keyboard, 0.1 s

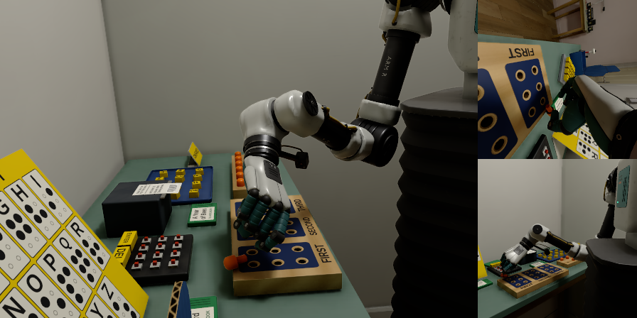R -2 299 554, -51 82 -25, 45 0 -89, 17, tips 17 24 107, 17 70 107, 6 44 74, -10 40 66, -21 39 59. Base. Camera 365, -2 27 96, 100 6 0

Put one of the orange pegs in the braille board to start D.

> a2 i1 l3
